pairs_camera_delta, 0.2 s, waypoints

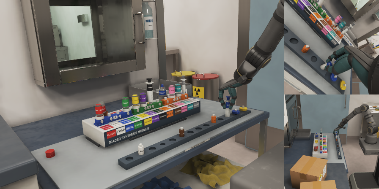R 324 44 948, 7 97 24, -61 -15 78, 10, tips 13 26 104, 20 46 105, 5 50 105. Base. Camera 1145, -7 -97 -25

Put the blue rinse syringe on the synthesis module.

position x=+0 y=-5 z=-1 grip=-10 thumb thumb_x=+1 thumb_y=+15 thumb_z=-5 index index_x=-2 index_y=-4 index_z=-2 middle middle_x=+0 middle_y=-6 middle_z=-3 | base forward=+0 left=+0 turn_left=+0.0
